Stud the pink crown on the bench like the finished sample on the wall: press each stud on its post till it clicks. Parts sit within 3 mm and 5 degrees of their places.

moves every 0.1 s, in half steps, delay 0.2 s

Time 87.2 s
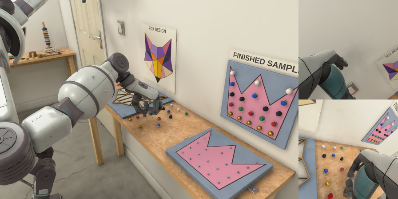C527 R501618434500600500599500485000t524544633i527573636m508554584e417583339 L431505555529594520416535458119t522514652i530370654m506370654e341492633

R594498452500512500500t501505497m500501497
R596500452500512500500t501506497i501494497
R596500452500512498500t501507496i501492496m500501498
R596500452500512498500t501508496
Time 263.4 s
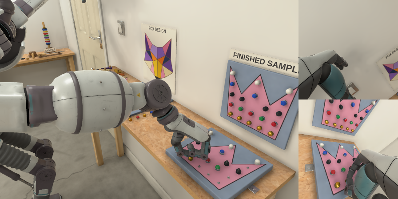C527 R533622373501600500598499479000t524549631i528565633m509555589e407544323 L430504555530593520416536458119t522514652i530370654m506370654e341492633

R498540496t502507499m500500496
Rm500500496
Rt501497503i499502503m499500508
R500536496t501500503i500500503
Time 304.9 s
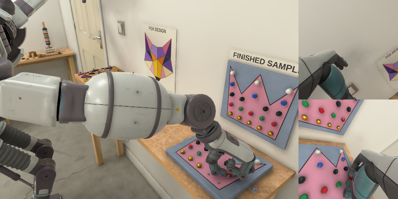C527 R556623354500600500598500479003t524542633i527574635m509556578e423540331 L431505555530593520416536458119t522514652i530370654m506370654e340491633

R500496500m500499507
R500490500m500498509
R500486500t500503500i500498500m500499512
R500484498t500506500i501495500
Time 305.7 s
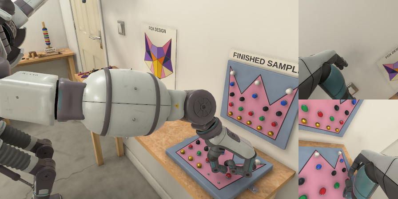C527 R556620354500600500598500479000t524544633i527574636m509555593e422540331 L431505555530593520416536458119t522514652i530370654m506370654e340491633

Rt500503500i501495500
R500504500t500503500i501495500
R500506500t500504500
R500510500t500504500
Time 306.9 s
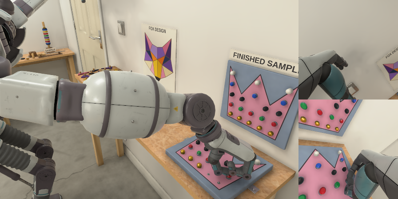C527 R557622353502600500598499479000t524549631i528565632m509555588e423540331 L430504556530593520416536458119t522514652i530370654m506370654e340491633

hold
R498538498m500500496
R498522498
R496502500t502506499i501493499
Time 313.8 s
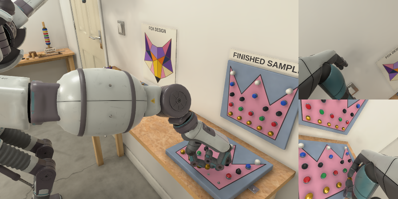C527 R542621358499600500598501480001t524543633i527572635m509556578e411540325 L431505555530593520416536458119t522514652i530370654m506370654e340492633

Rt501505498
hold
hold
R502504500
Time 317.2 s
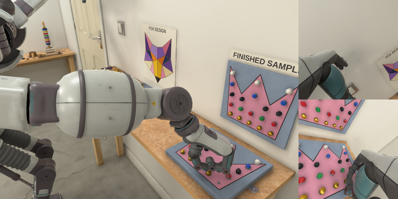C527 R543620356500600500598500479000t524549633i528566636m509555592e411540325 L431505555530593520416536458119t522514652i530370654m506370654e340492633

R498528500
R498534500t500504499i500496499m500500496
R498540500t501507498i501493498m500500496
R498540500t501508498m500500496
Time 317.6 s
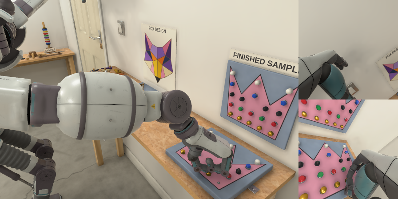C527 R543622356501600500598499479000t524548631i528565633m509554589e412540325 L430504555530593520416536458119t522514652i530370654m506370654e340491633

R498540498m500500496
Rt502507499i501493499m500500496
Rm500500496
R500536498
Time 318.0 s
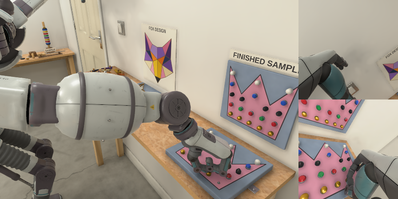C527 R543622357501600501598499479000t523549630i529564632m509554584e412540325 L430505556530593520416536458119t522514652i530370654m506370654e340492633

R500522498m500501497
R498502502
R491482512498498502500t501503500i500498500m500500502
R479464527498496500500t501495501i499507501m500499508e480506491 Le498498500
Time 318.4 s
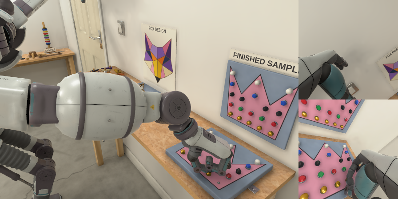C527 R543622357501600501598500479000t524549631i529564633m509555579e411540325 L430505555530593520416536458119t522514652i530370654m506370654e340492633

R460464550498492500500t500490501i498513501m500498510
R443478571500488500500i498512501m500499509
R437496579500488502500m500501507
R439502579500488502500
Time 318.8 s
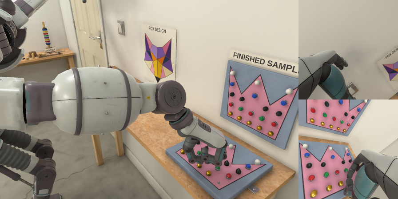C527 R536616365500600499599500484000t524543633i527573635m509553588e406540323 L431505555530593520416536458119t522514652i530370654m506370654e340491633

R439502581502488502500e480502491
R437502581502488502500e484504493
R435500581500488500500e490502494
R435500581500488500500e494500496
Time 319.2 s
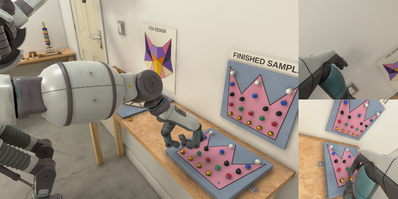C527 R523616382500600499600500493007t524539633i527578635m509555593e401541321 L431505555530593520416535458119t522514652i530370654m506370654e340492633

R435500581502486502500e498500498
R437502581502486502500e504500500
R439502581502488502500e506500502
R437502581502488502500e512500507
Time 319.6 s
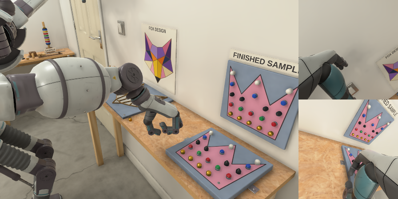C527 R509616400501600499600499502007t524539633i527578635m509555593e400541320 L431505555530593520416536458119t522514652i530370654m506370654e340491633

R438500583500488502500e516500509
R437500581500488502500e522502511
R439502579500488502500
R441506577502488502500
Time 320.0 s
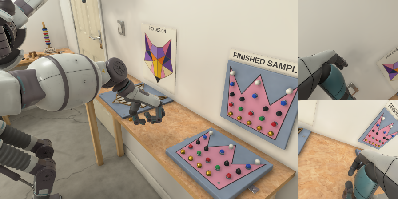C527 R495616418500600499599500511007t524539633i527578635m509555593e404541322 L431505555530593520416536458119t522514652i530370654m506370654e340491633

R449508566502488500500
R456510556500490500500
R466510542500494502500
R477508531500496502500
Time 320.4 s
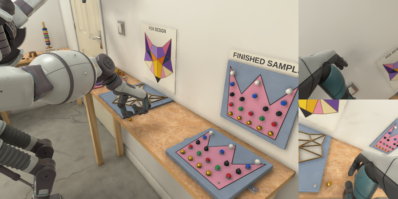C527 R483617433501600500598499520007t524539633i527578635m509555593e411540325 L431505555530593520416535458119t522514652i530370654m506370654e340491633

R487506517
hold
hold
hold
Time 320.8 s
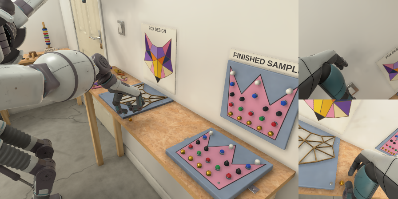C527 R478619439500600499598500522007t524539633i527578635m509555593e414540326 L431505555530593520416536458119t522514652i530370654m506370654e340491633

R500518506t500498500i499502500
R499536512
R498540508500498500500i500501500
R498534502
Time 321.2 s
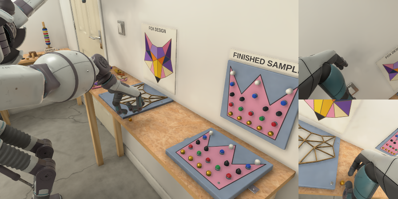C527 R478623440500600499598500522009t524538633i526579636m509555593e416541328 L431505555530593520416536458119t522514652i530370654m506370654e340491633

R498524500
R498516500t500503500i500498500
R500510500t500506500i500495500
R502506500i500495500
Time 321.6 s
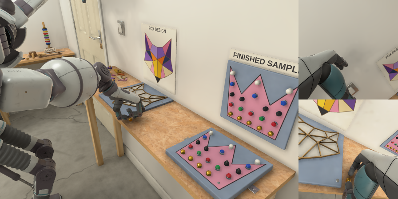C527 R478628441500600500597500523009t524537633i526579636m509555593e418541329 L431505555530593520416536458119t522514652i530370654m506370654e340491633

Ri501495500
Rt501502500i501495500
Rt500498500i500498500
Rt501501498i501497498m500500498
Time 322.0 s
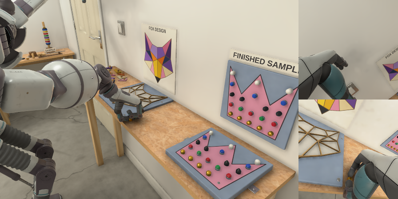C527 R478629441500600500597500523001t524543633i527573636m509555593e418541329 L431505555530593520416536458119t522514652i530370654m506370654e340491633

R498498500t501506496i501494496m500499496
R500486500t501509495i501492495
R502472498m500500496
R509458488500502500500t501508497i502492497m500500496
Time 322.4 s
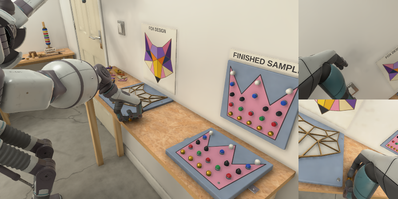C527 R478629441500600500597500523000t524542632i527572635m509554590e418541329 L431505555530593520416536458119t522514652i530370654m506370654e340491633

R521452475500504500500t501505499i501496498m500500496
R538462452500508500500m500500496
R553478432500510500500m500500496e453502478
R561490419500510500500t500504498m500500496e453504480
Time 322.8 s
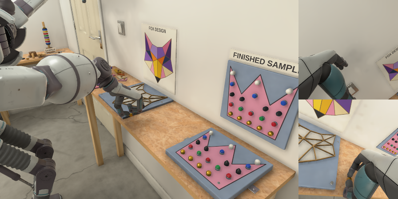C527 R481620437500600500598500521000t524543633i527572635m509554586e412540325 L431505555530593520416536458119t522514652i530370654m506370654e340491633

R564496415500512500500t500505498i500495498m500500496e461502486
R564498415500512500500t501506498i501494497m500501497e469500487
R562502415500512500500t501507497i501493496e476502491
R564502417500512498500t501508496i502491495m500501499e480502493
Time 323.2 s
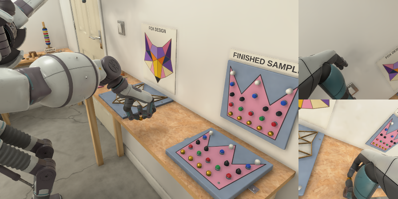C527 R495617419499600500599501512000t524543633i527572636m509554580e403540322 L431504555530593520416536458119t522514652i530370654m506370654e340491633

R564500417500512498500t501509496i502490495m500501499e488502495
R564500415500512498500t501510495i502489494e494500498
R564500415498512498500
R564500417498512500500
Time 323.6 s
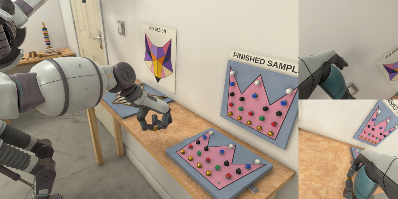C527 R509618401499600501600501504000t524543633i527572636m509556579e400541320 L431505555530593520416536458119t522514652i530370654m506370654e340491633

R564500417500510500500
R564500417500510498500e510502504
R564500415498512498500e514504507
R564498415498512498500e520502509
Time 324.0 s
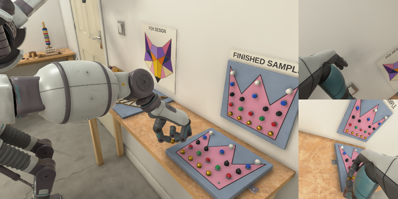C527 R523618382499600501600501495001t524543633i527572636m509556579e402540321 L431505555530593520416536458119t522514652i530370654m506370654e340492633

R564498417498512498500e522498511
R561500421498512498500e525500513
R557502425498512498500
R549506438500510498500
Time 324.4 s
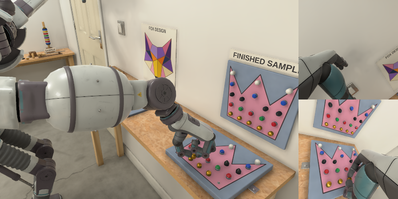C527 R537617364499600500599501486001t524543633i527572636m509556579e408540323 L431505555530593520416536458119t522514652i530370654m506370654e340491633

R538512450500506500500
R527516467498504498500
R515518481
R506512492t501509496i502491495
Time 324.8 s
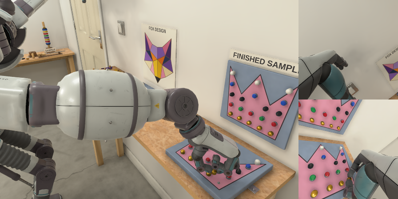C527 R547620350500600501598501480001t524543633i527572636m509556579e413540326 L431505555530593520416536458119t522514652i530370654m506370654e340491633

Rt501505498i501494497
Rt501504498i501495497
hold
hold
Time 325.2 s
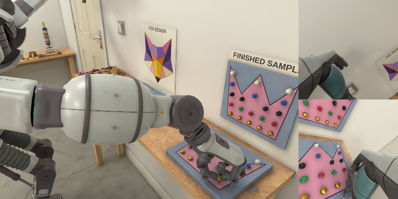C527 R548621349500600500598500480001t524543633i527572636m509556579e414540326 L431505555530593520416536458119t522514652i530370654m506370654e340491633

R500504502
R500508502
R500512500
R500514500
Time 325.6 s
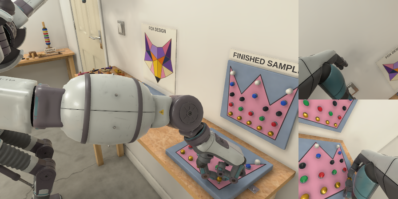C527 R548622349500600500598500480001t524543633i527572635m509556579e414540326 L431505555530593520416536458119t522514652i530370654m506370654e340491633

R500510500
Rt500505498
Rt500506498i501493497
Rt500505498i501495497
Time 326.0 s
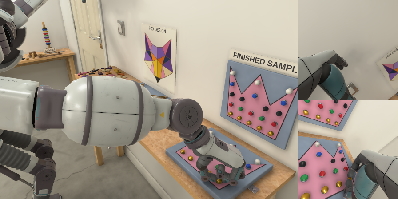C527 R548624349500600500598500480001t524543633i527572635m509556579e414540327 L431505555530593520416536458119t522514652i530370654m506370654e340491633

Rt501504499i501495498
R500498500t500501499i500498499
Rt500499500i500501500
R500498500
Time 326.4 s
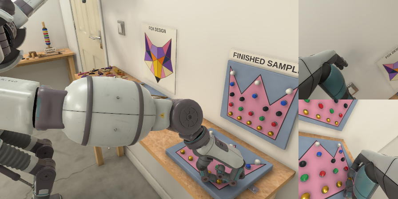C527 R548624349500600500598500480001t524543633i527572635m509556579e414540327 L431505555530593520416536458119t522514652i530370654m506370654e340491633

Rt500499500i500501500
Rt501498500i500501500
Rt500496500i499503500
Ri499505500m500499503
